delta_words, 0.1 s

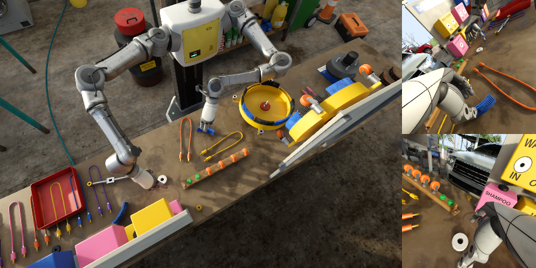R -209 969 231, 22 95 22, 69 0 -73, 62, tips 10 -2 134, 16 105 136, 7 47 80, -11 43 71. L 26 937 520, 0 100 0, 24 0 97, 29, tips 15 -28 134, 26 -73 135, 7 -73 135, -11 -44 71. Base. Camera 1024, 0 90 44, 100 0 0

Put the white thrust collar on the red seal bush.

R right 1 down 5 away 1 close 12t501509500i500490500m500500500r500500499 L right 1 down 24 tipaway 0t500500500i500500500m500500500r500499500 B500500500
